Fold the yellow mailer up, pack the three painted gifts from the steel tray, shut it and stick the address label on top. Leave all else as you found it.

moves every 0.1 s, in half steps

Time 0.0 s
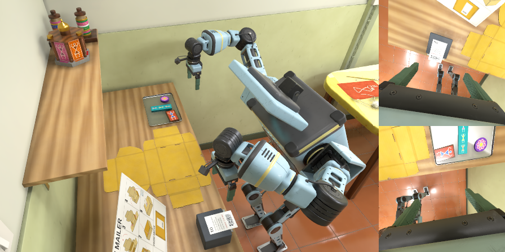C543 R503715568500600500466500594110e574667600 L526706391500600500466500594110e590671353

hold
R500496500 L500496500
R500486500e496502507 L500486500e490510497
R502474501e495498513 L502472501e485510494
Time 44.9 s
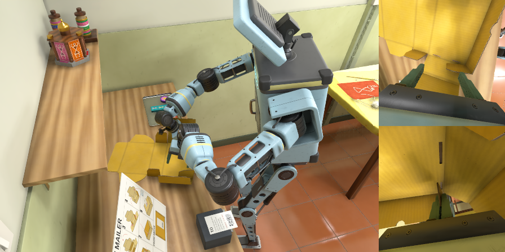C543 R499769508560580508490498599002e523699551 L485750453476597502597524492084e524690380

R493508500499500486500 L497508498
R493510500498500487500 L497508498
R495508501499500490500 L498510499
R497506501 L498524499
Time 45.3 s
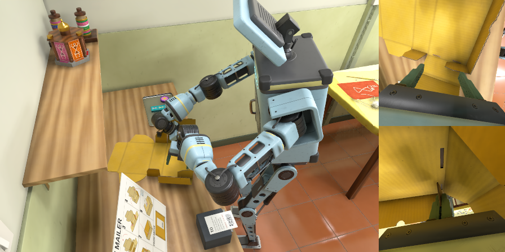C543 R498770508568573507490500600002e525699535 L484753452476597502597524492084e525690380

L500536500
L499538502
L500532500
L500524500
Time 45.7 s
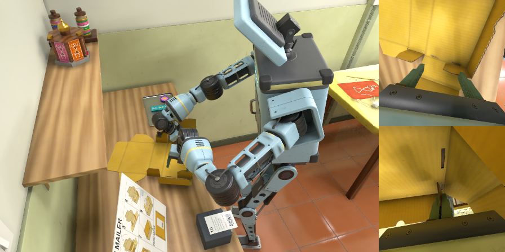C543 R499770508568573507490500600002e526699533 L484757452477597502597523491083e525693381

hold
L498522499501500503500
hold
hold
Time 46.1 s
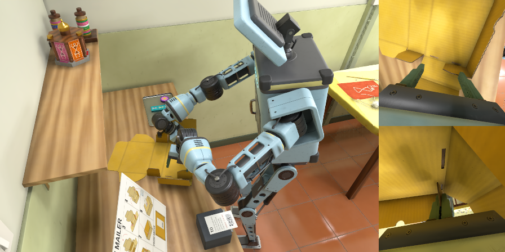C543 R499770508568573507490500600002e526699533 L484757452478598502597522491083e525693381

R498500499500500500500
hold
R497500501
hold
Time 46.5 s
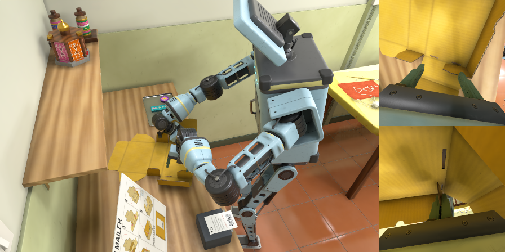C543 R499770508568573507491500600002e526699534 L484757452478598502597522491083e525693381

R498500499500500500500
hold
hold
hold
R498500499500500500525
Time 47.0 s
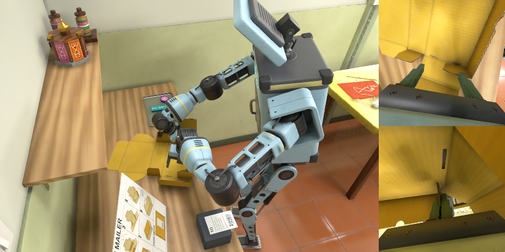C543 R499770508568573507490500600002e526699533 L484757452478598502597522491083e525693381

hold
hold
hold
R497500501500500500505
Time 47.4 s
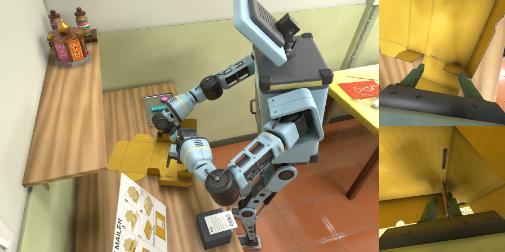C543 R499770508568573507490500600032e526699534 L484757452478598502597522491083e525693381

R488492500500500504500
R478478501500502512500
R473468503499506513500
R472466504499506513500
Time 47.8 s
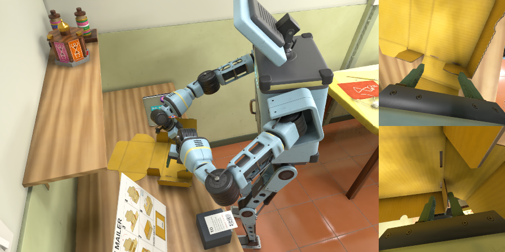C543 R495765508563578505493499600032e523697543 L484757452478598502597522491083e525693381

R463462504500508516500
R452458507499510521516
R437460512496510526500
R429470514492512533500
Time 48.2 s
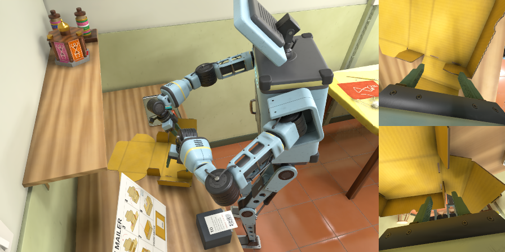C543 R484756510548588500500501600048e520691551 L484757452478598502597522491083e525693381

R420484518490512536500
R414492519489512538500e495478536
R411496522491512539500e495480532
R410494523491512539500e498484531
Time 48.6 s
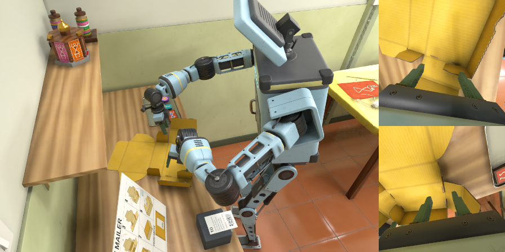C543 R468754514524597491507508599048e518686559 L484757452478598502597522491083e525693381

R437498516493508528500
R471498506
hold
hold
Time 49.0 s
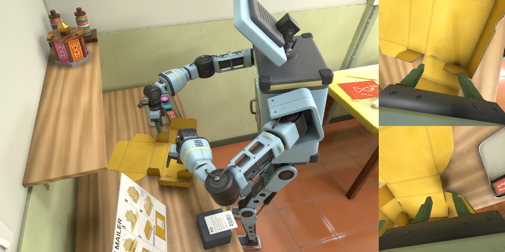C543 R459754516512598487509512599048e518686562 L484757452478598502597522491083e525693381

hold
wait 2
R498504499
hold
hold
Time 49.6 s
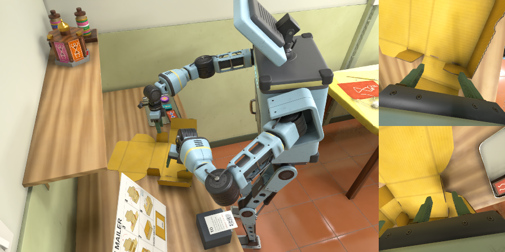C543 R460754516512598487509512599048e518686562 L484757452478598502597522491083e525693381

hold
R505530496502502501497
R510556492503504499500
R511562490501502498489
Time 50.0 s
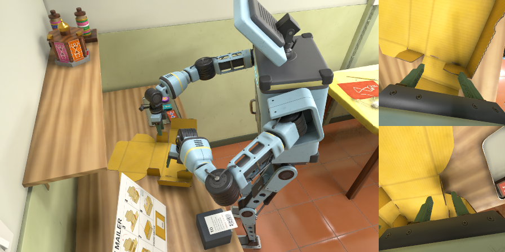C543 R461758515512599488510511599045e519689560 L484757452478597502597522491083e525693381

R506546494500500500472
R502528497
hold
R498502499
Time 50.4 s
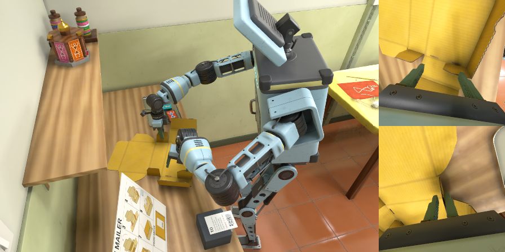C543 R462766514512599488510511599017e520692558 L484757452478598502597522491083e525693381

R500502500500500500483
hold
hold
hold
hold
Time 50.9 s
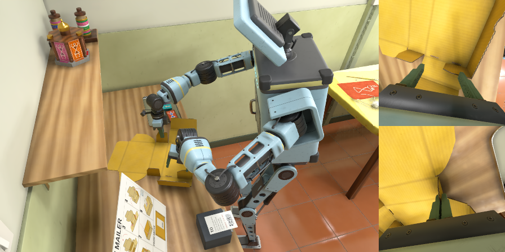C543 R462766515512599488511510599002e520692558 L484757452478598502597522491083e525693381

hold
R500500496501500503500
R504498493506500513500
R510496492509502524500
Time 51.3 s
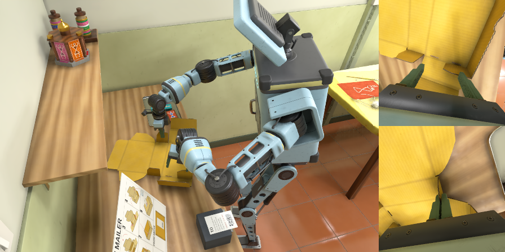C543 R462766514505600493510507599002e520692561 L484757452478597502597522491083e525693381

R514494492513502533500
R518496490519502539500e500480544
R520498486524506542500
R522502487526508543500
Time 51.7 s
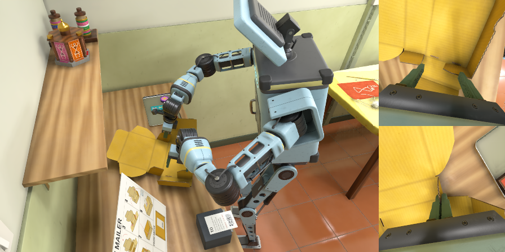C543 R466764512474596510514494599002e520688570 L484757452478597502597522491083e525693381

R522506487524508542500
R523508488519510535500
R525512489511510525500
R528516491500508512500
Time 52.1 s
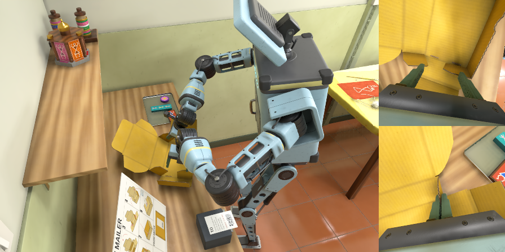C543 R469763511451584525524486596002e520689566 L484757452478598502597522491083e525693381

R532520493493508500500
R533524492489506496500e504512509
R532530489487504495500
R535538488485504494500
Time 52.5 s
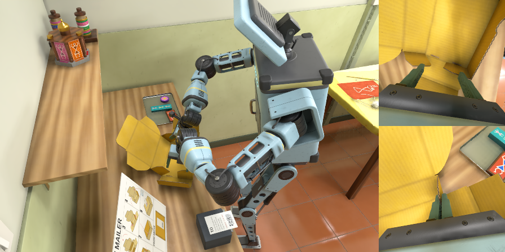C543 R474764511449582524528489595003e520690567 L484758452478598502597522490083e525693381

R536542486482504492500 L501520498
R530544488482502492500
R523542488481502493500
R520544489481500493500
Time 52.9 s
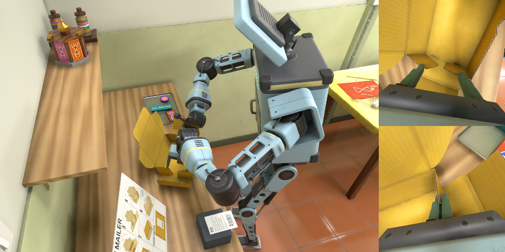C543 R479768510449583521531495595003e522693569 L484758452477597502597523491083e525693381

R516542489481498493500
R510536492482498494500
R502526492
R500522493
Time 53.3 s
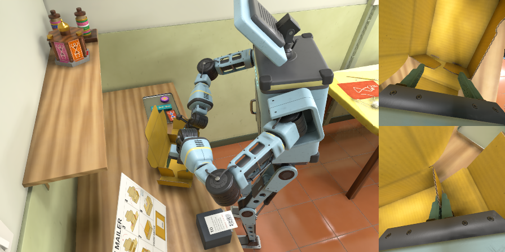C543 R481771510449584518530498595003e523696571 L484757452477597502597523491083e525693381

hold
L498522499500498500515
L491524499498500492500
L486526501499500483500
L491532499498500476500
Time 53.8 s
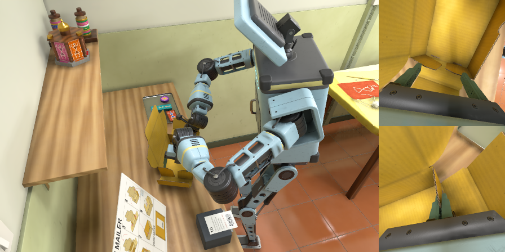C543 R481771510449584518530498595002e523696571 L482758452483598501598517490097e523693383

R498518492490498494512 L497530498497498477493
R495512488 L503526499498498487500
R492500490 L504522498500498496490
L508524495500498496500
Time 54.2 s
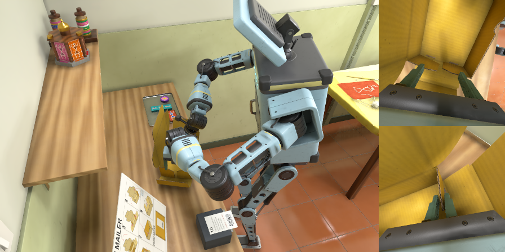C543 R481772508450586515530501595015e523696571 L483760452498600500600502491081e521693386

R499492497498500496500 L506522497499498495500
R508474498496502491500e495478509 L506522497
R517452499496502484500
R521442503497502482500
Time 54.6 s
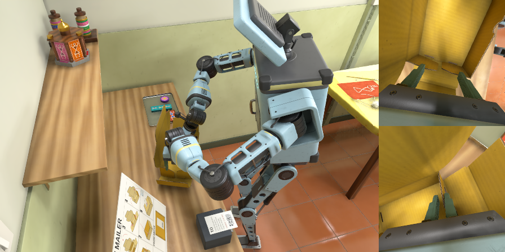C543 R483765508456589513531501595014e522692573 L483760452499600500600501491081e521693386

R524440510497500482500
R526436520492488486500
R524438530487476490500e514456578
R522444541485472494500
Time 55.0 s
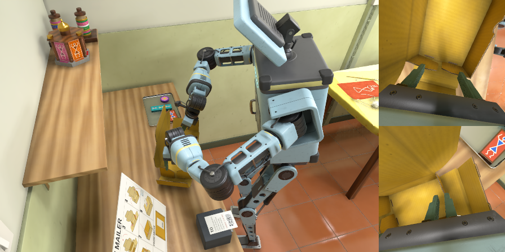C543 R487753511464593507525503597014e523684584 L483760452499600500600501491081e521693386

R521454552483472493500
R517472559480482486500
R509488563477492480500
R504502568475496479500
